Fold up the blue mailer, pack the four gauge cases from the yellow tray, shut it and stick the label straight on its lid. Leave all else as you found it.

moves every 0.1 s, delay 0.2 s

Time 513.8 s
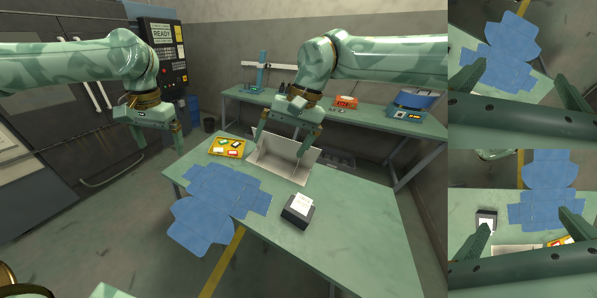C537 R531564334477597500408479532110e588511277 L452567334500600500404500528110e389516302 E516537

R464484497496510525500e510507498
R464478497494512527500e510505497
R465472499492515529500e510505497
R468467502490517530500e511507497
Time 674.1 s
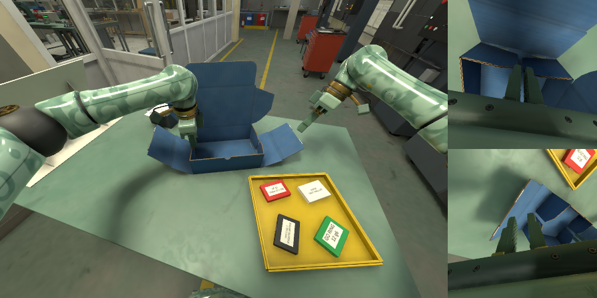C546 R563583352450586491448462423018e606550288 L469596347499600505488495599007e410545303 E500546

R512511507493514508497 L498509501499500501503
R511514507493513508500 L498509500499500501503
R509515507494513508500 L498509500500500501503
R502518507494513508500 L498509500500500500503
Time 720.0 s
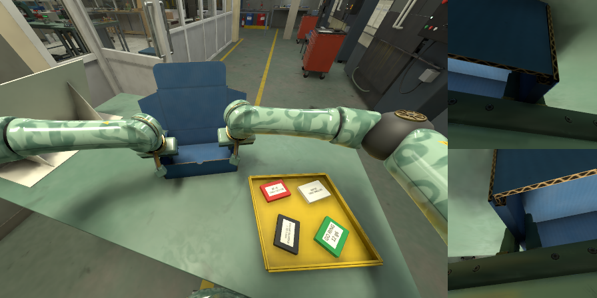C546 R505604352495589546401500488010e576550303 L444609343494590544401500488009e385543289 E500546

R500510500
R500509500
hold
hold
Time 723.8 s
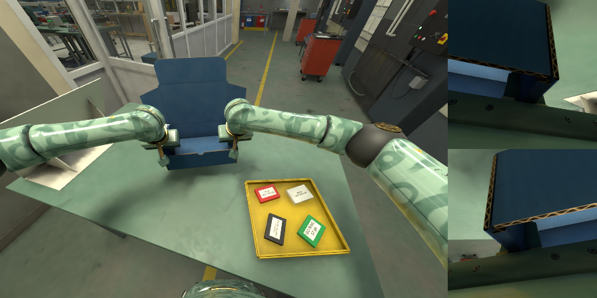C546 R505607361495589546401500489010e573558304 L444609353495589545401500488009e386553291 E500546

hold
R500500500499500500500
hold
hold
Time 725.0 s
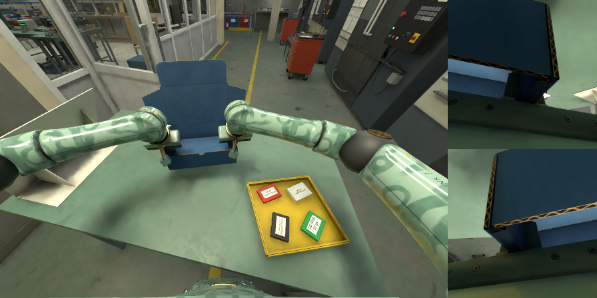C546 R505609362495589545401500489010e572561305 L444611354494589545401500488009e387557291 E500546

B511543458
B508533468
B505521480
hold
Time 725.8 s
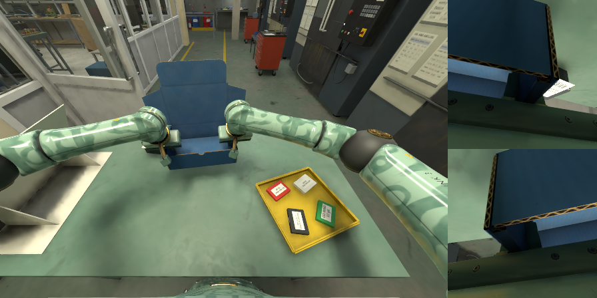C546 R505609362495589545401500489010e572561305 L444611354495589545401500488009e387557291 E500546

hold
hold
R515515495500502500500 L515514500500503500500
R529530491500505500500 L529530501500505500500
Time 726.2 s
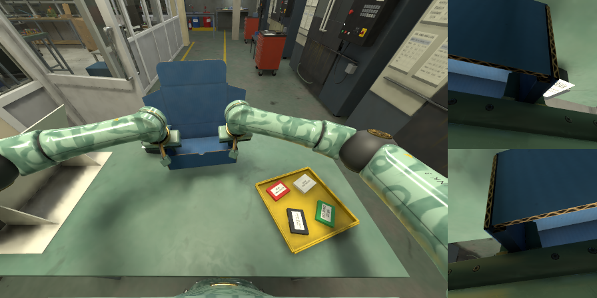C546 R505609362495589545401500489010e572561304 L445611354495589545401500488009e387557291 E500546

R536536490500506500500 L536535501500506500500
R535536490500506500500 L536535501500506500500
R534535489500507499500 L535535500500506500500
R531533490500506499500 L532533500500505500500
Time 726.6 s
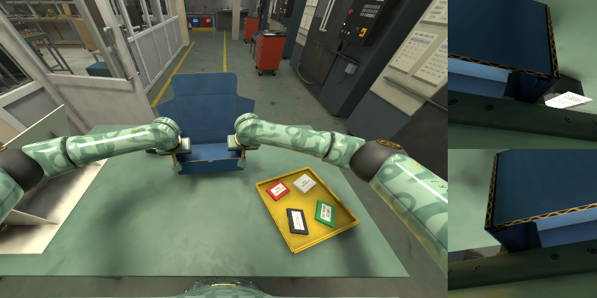C546 R517622359497589545400499495010e583569299 L456623355497590544400500495009e397565295 E500546

R520524494500504500500 L521524500501503500500
R507513498500502500521 L508513499500501500521
R500505499 L501505499
hold
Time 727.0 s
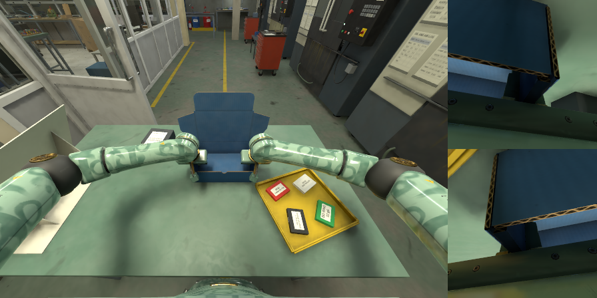C546 R527635356500589545400499501010e588574294 L467636355500590544400499501009e405572297 E500546

R500500499
hold
hold
hold
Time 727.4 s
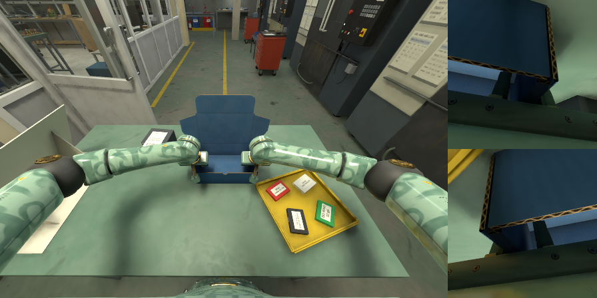C546 R527635356501589545400500502031e588574294 L467636355500590544400499501030e405572297 E500546

hold
R500477500497501500505 L500488497500508500500
R500455498494502500511e503473510 L500476494500516501500
R501447490492502500500e507467509 L499471493499519501500
R504453480492502500506e511470505 L499472493498519501503
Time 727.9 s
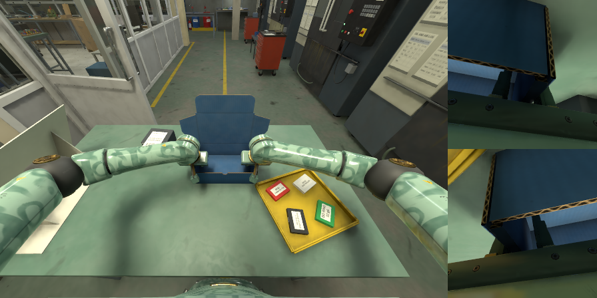C546 R527629356501591542400500503042e589569296 L467633354503590544400499509030e402569296 E500546

R508467466492502501500 L498473493499519501500
R511482453492502501506 L495473494499519501500
R511493446492501500500 L491474494499519502500
R511498444491501500506 L487476495498519502500
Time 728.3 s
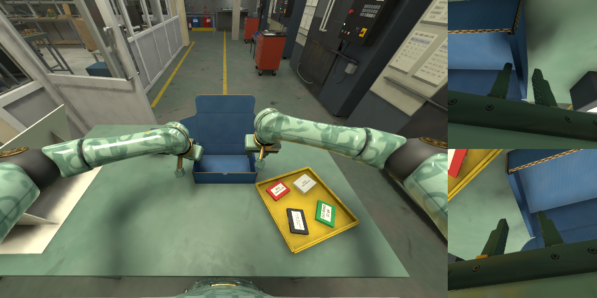C546 R530612344501595532400499506054e596558295 L466621351514591540407498537033e395562295 E500546

R512499444491502501500 L482480497498518501500
R513500444491502501506 L479482498499518501503
R513501444491502500500 L477485498499519501500
R517503446491502500500 L475487498499519501500
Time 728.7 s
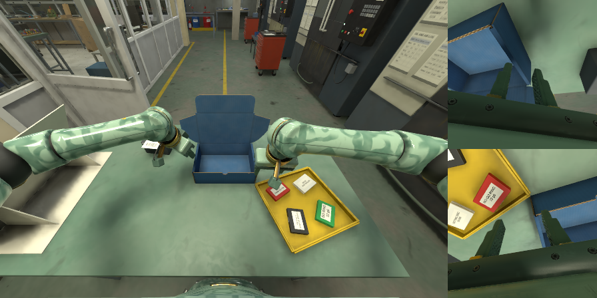C546 R535611320500598521400499508066e605555290 L459611350522592532421497562033e387557291 E500546

R526509455492502500500 L475487500499519502500
R537516466492501500500 L476486503499519502500
R544521480491501500500 L478486506498519502500
R544522491492502500503 L479485509499519502500
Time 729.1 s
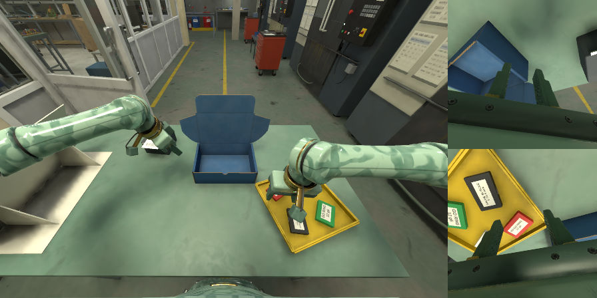C546 R542613301501599511401499511066e613555283 L450606349528593525439497580036e382555287 E500546

R528514497495501500500 L481484512499518501500
R510504499 L485483515499518501503
L488484518499519502500
L490485520499519502500
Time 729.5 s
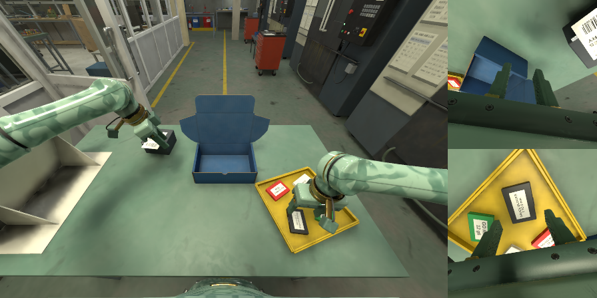C546 R558621296500600500401500512069e624556267 L440598354532594513468498595036e383551289 E500546

L492484520499518502500
L492485519499517502500
L495490512500511501500
hold
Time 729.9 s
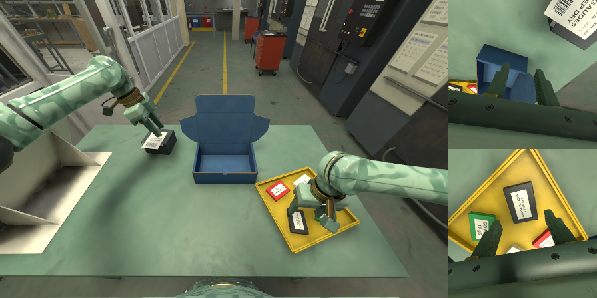C546 R559621296500600500401500512069e624556267 L436591363532595502496500600039e393548297 E500546

hold
hold
R500516499
R500531498
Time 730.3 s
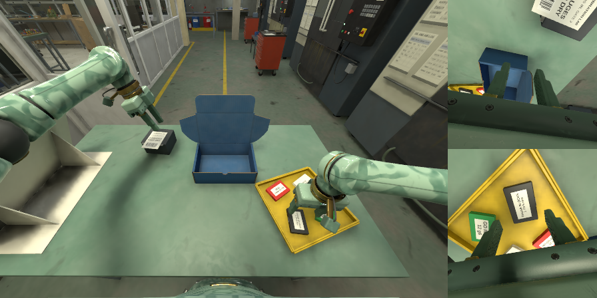C546 R559621296500600500401500512069e624556267 L435590365531595500502500600039e395547298 E500546

R500528497
R500519498
R500515499
R500514500
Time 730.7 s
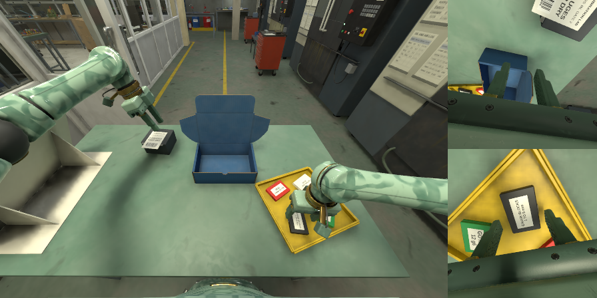C546 R558632295500600500401500512069e623561267 L435590365531595500502500600039e394547298 E500546

R500509500
hold
R500500499
R500499499500500500494
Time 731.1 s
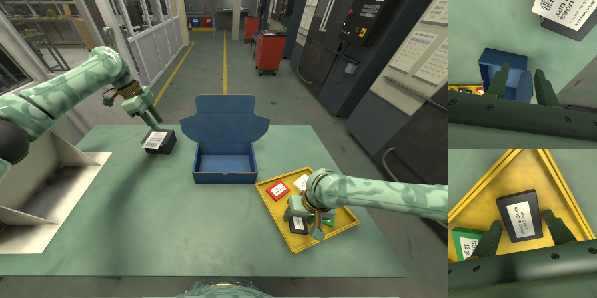C546 R558637296500600500401500512069e622563267 L435590365531595500502500600039e394547298 E500546

hold
R500499500500500500494
hold
R500500499500500500494
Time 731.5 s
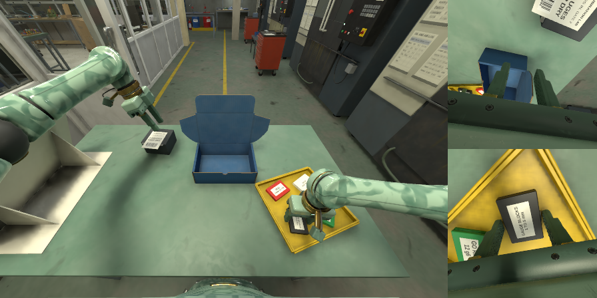C546 R558637296500600500401500512058e622563267 L435590365531595500502500600039e394547298 E500546

hold
hold
hold
R500477500500499500494
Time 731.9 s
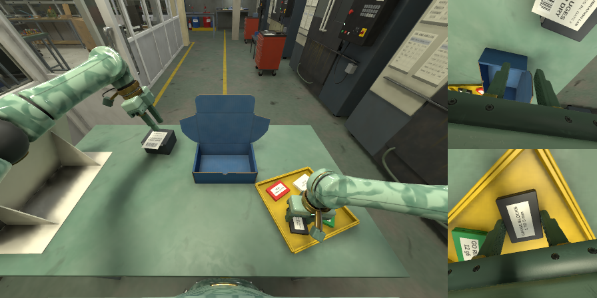C546 R559637296500600500401500512056e622563267 L435590365531595500502500600039e394547298 E500546

R497454500
R487448500500499500500
R476455501500499500500
R462468505500499500500
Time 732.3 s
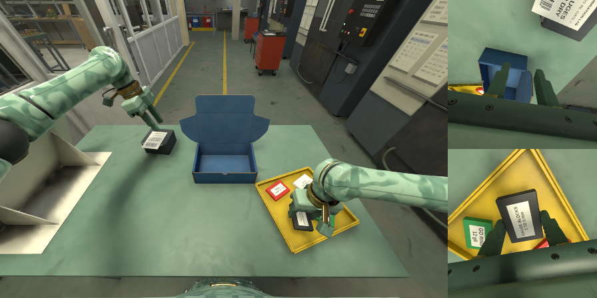C546 R556622295500600500401500511056e623557269 L435590365531595500502500600039e394547298 E500546

R452481509499498500500
R451489517
R455494526500499501500
R459497533501499501500
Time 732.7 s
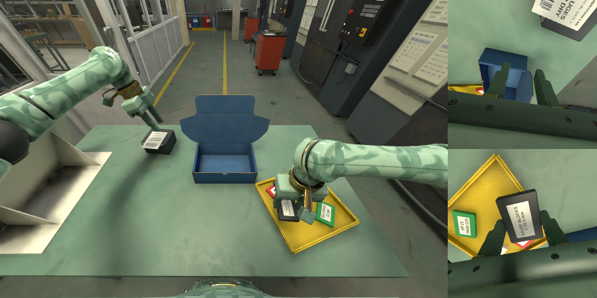C546 R538612300501600499400501509056e609554287 L435590365531595500502500600039e395547298 E500546

R461499537501499501500
R462500540501499501500
R462500540501499501500e459506518
R463499539501498500500e458507515
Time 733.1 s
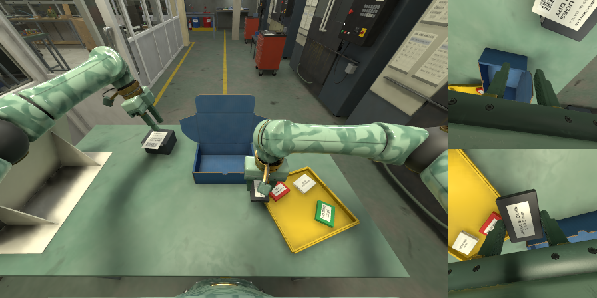C546 R522611313500600499400500508056e595554297 L435590365531595500502500600039e394547298 E500546

R463500539
R463500540
R463500540502499501500
R463502540502498501500
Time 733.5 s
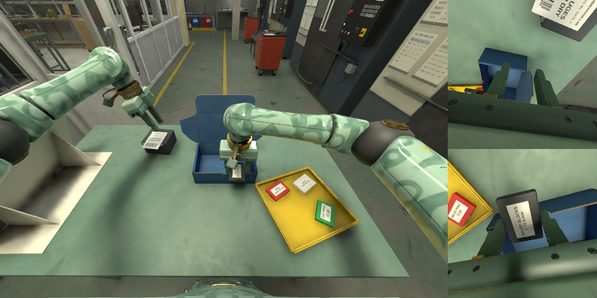C546 R504612333501600499400501506056e570556306 L435590365531595500502500600039e395547298 E500546

R465507538
R471520531501499501500
R479536523
R490547512502499500500
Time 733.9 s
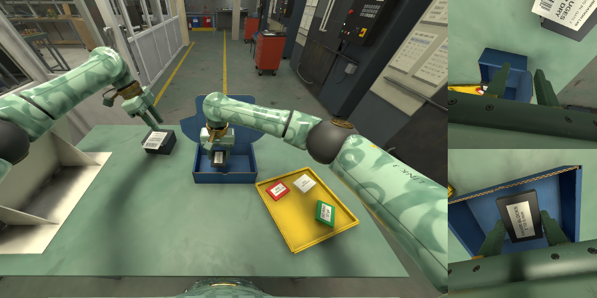C546 R489616349500600499400500503056e547558306 L435590365531595500502500600039e395547298 E500546

R498550504502498500500
R502536501
R503518500
R502510500500500500500
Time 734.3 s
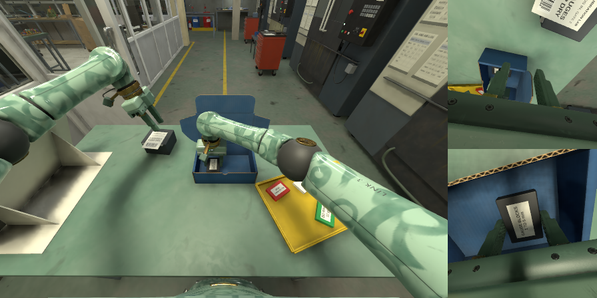C546 R485634352500600500400500502056e537567302 L435590365531595500502500600039e395547298 E500546

R502509500500500500512
hold
R501502500
hold
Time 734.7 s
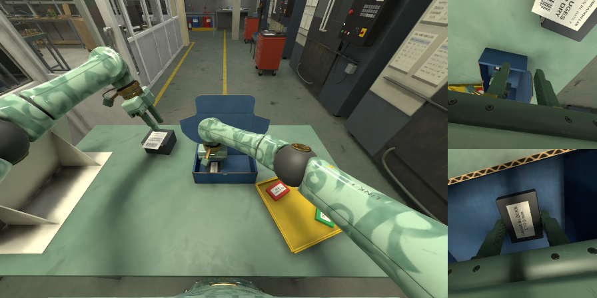C546 R486637352500600500400500502067e536568301 L435590365531595500502500600039e395547298 E500546

hold
hold
R500477500500503500500
R501454500500505500500
R505447496500505500500
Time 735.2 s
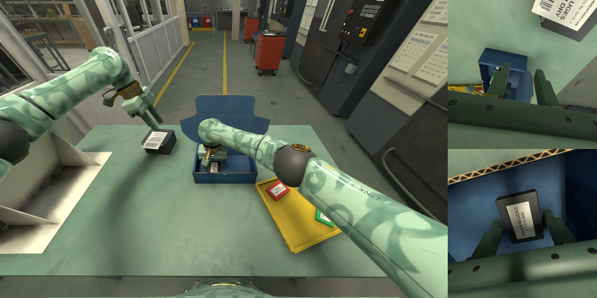C546 R486637352500600500400500502068e537567302 L435590365531595500502500600039e395547298 E500546

R510451491500506500500e528476512
R521463481500506500500
R532478471499505500500
R539490466499505500500
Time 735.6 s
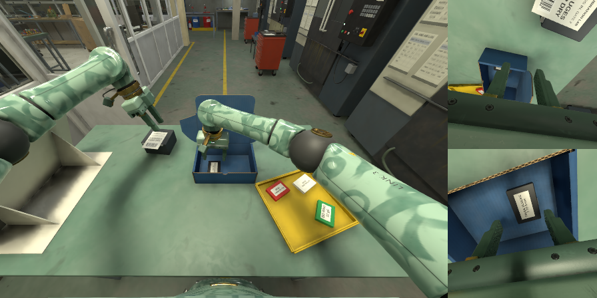C546 R488617350500600501400499510068e546560306 L435590365531595500502500600039e395547298 E500546

R541496464499506500500
R540499462499506500500
R540499462499506499500
R540499463499506499500
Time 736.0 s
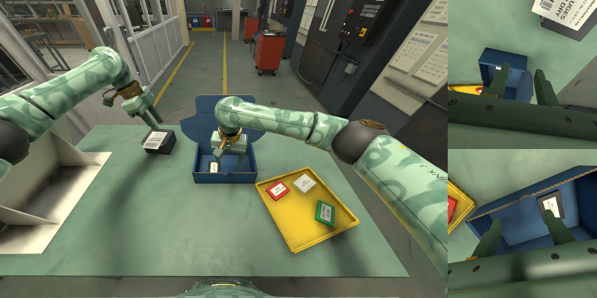C546 R505611335499600501402499519068e575556305 L435590365531595500502500600039e394547298 E500546

R540499464498505500500
R541500463498505500500
R541500463499506499500
R542501466499506499500e542500472
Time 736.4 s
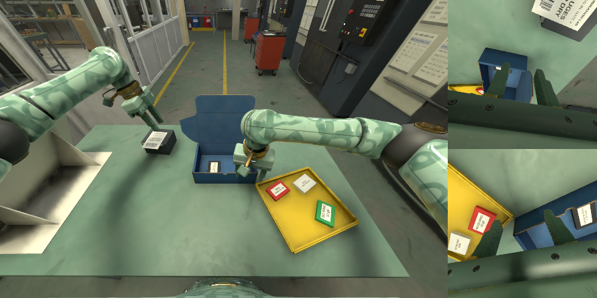C546 R522611319499600501404499527068e595554297 L435590365531595500502500600039e395547298 E500546

R544502470499505500500
R548505478499505500500
R552508486499506499500
R553510492500506499500
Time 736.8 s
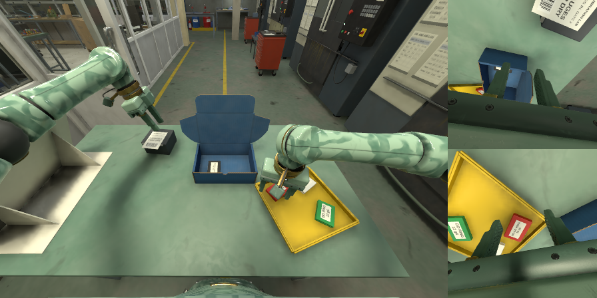C546 R541612305499600501406499535068e613554283 L435590365531595500502500600039e395547298 E500546

R552511496500506499500
R553511498500505499500
R553511499500505499500
R553511499499505499500
